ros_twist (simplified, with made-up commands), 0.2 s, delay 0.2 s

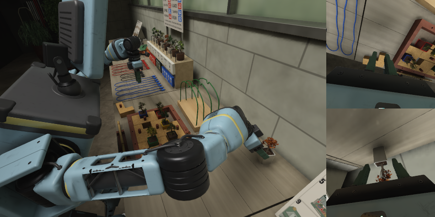R 754 -251 75, 61 -20 -77, 31 95 0, 64. L 407 360 190, 0 -2 -100, 12 -99 2, 23. Base. Camera 293 -581 601, 21 80 -56, 95 -31 -8

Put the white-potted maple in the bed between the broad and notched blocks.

right_twist: {linear: {x: 0.032, y: -0.012, z: -0.036}, angular: {x: 0.00, y: 0.00, z: 0.00}}
right_gripper: {position: 0.064}
left_twist: {linear: {x: 0.000, y: 0.000, z: 0.000}, angular: {x: 0.00, y: 0.00, z: 0.00}}
left_gripper: {position: 0.023}
cmd_vel: {linear: {x: 0.000, y: 0.000}, angular: {z: 0.00}}
